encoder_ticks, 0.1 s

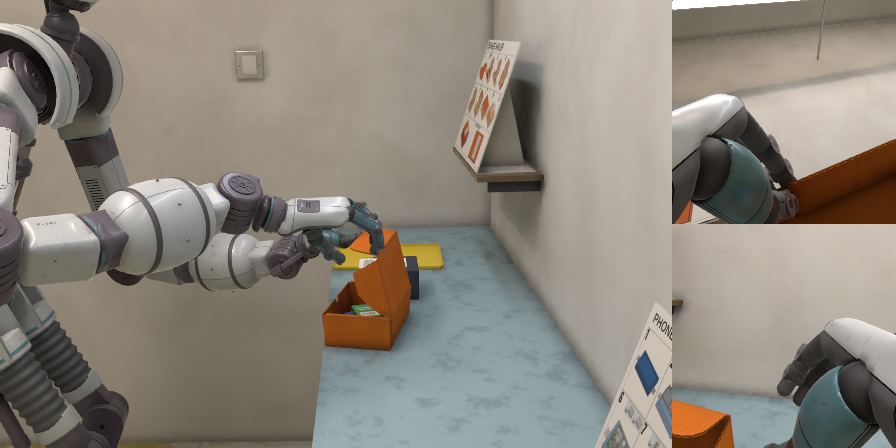R joints 40 66 -37 127 6 -44 94, 679 -257 990, 50 40 -77, 87 -26 42, 53, tips 22 21 153, 30 95 154, 6 94 154. L joints 26 11 -23 98 -7 24 23, 721 -27 964, 83 -55 -10, -8 5 -100, 0, tips 21 -48 153, 30 -66 155, 5 -66 154. Torso joints 495. Base. Camera 605 -1655 1388, 3 97 -24, 100 -4 -3
2500,2800,1628,3493,2111,1550,3123,53,22,21,153,30,95,154,6,94,154,2349,2174,1790,3166,1968,2321,2311,0,21,-48,153,30,-66,155,5,-66,154,495,0,0,2048

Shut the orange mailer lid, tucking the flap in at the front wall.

2500,2800,1628,3492,2111,1551,3123,53,21,21,153,30,94,154,6,94,154,2349,2174,1791,3166,1967,2320,2310,0,21,-60,149,29,-56,150,6,-59,149,495,0,0,2048
